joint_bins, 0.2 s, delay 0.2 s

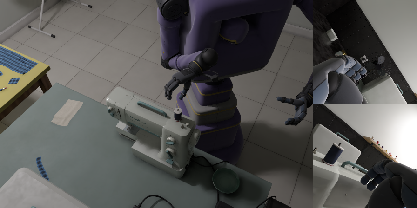R joints -4 2 -25 140 100 107 -120, 324 -319 1034, 28 -49 -83, 14 -83 54, 50, tips 17 7 105, 26 73 107, 7 73 107. L joints 45 41 -75 89 27 25 125, 491 65 1014, -12 -98 17, -99 14 9, 83, tips 17 11 104, 26 -92 107, 7 -92 107. Torso joints 413. Camera 1028 -543 1897, -62 13 -78, 25 97 -4

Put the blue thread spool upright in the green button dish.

153 128 141 128 158 132 105 153 128 128 128 128 128 128 128 128 128 128 128 128 129 128 128 128 255 128 128 128 128 128 128 128 128 128 128
